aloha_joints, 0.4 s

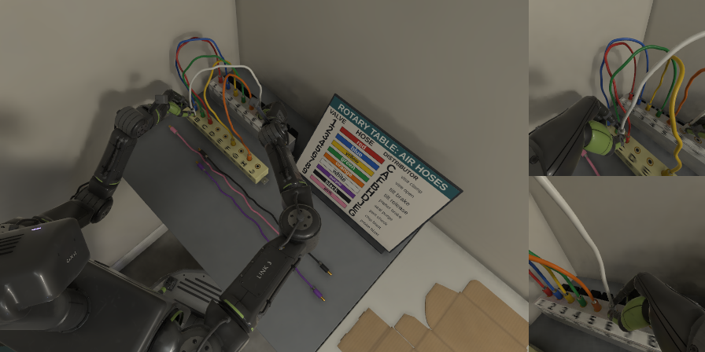R joints 83 17 -99 56 59 -27 97, 728 -26 113, 23 65 -72, 94 -34 -1, 3, tips 16 35 125, 16 59 126, 7 45 63, -10 43 56, -22 42 51. L joints 33 13 -12 107 10 -81 68, 608 164 163, 42 -53 -74, -80 -60 -2, 2, tips 15 -34 124, 16 -58 126, 7 -45 62, -10 -44 55, -22 -42 51. Torso joints 458. Base. Camera 130 -299 1034, 38 16 -91, 42 -91 1
[0.570, 0.226, -0.214, 1.860, 0.180, -1.418, 1.191, 0.02, 0.015, -0.034, 0.124, 0.016, -0.058, 0.126, 0.007, -0.045, 0.062, -0.010, -0.044, 0.055, -0.022, -0.042, 0.051, 1.445, 0.302, -1.735, 0.985, 1.031, -0.465, 1.690, 0.03, 0.016, 0.035, 0.125, 0.016, 0.059, 0.126, 0.007, 0.045, 0.063, -0.010, 0.043, 0.056, -0.022, 0.042, 0.051, 0.458, 0.000, 0.000, 0.000]

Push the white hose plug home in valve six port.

[0.570, 0.226, -0.214, 1.863, 0.180, -1.421, 1.191, 0.00, 0.016, -0.054, 0.117, 0.019, -0.038, 0.118, 0.007, -0.045, 0.063, -0.010, -0.044, 0.055, -0.021, -0.042, 0.051, 1.487, 0.311, -1.763, 1.005, 1.077, -0.474, 1.685, 0.12, 0.016, 0.028, 0.124, 0.015, 0.065, 0.125, 0.007, 0.044, 0.067, -0.010, 0.041, 0.060, -0.022, 0.041, 0.054, 0.457, 0.000, 0.000, 0.000]
